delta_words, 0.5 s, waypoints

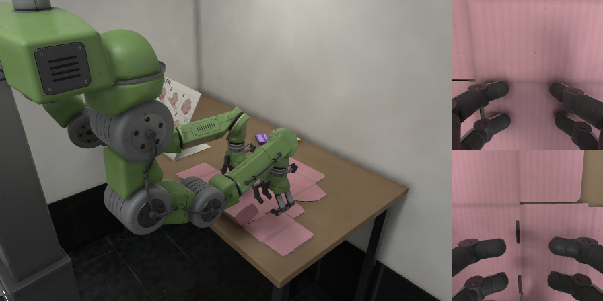R 145 714 916, -5 99 14, 64 14 -76, 37, tips 18 -26 130, 18 27 130, -18 26 130, -18 -27 131. L 39 746 1085, 2 100 -1, 63 -2 -78, 39, tips 18 29 146, 18 -26 144, -18 -25 144, -18 37 145. Base. Camera 1541, 0 49 87, 100 0 0

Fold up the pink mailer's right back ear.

R right 100 down 19 away 21 cw 1 tipright 3 close 9t500503500i500495500m500496500r500505500 L left 7 down 18 tipaway 1 tipleft 1 open 9t500503500i500495501m500494503r500495501 B500500500
